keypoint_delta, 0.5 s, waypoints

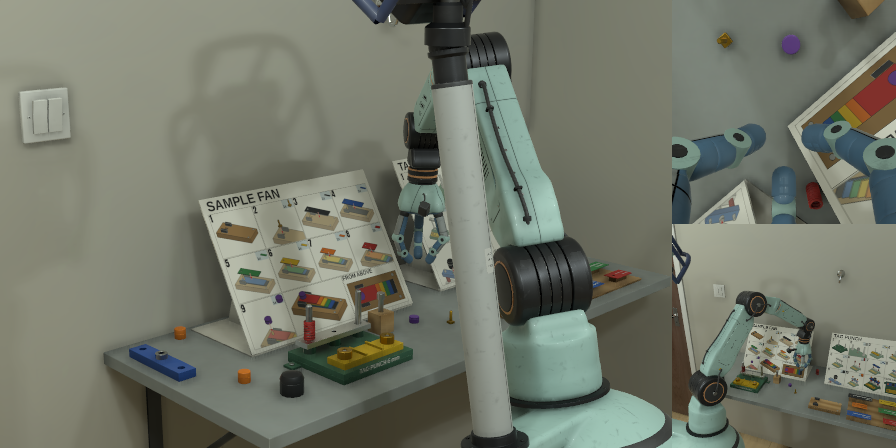R 164 567 1943, -3 100 -2, -85 -2 52, 29, tips 0 -23 146, 20 11 146, -19 11 147. Base. Camera 685, 0 25 97, 100 0 0

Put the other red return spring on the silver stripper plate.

R536563555507501511488499491t500500501i500500500m500500500
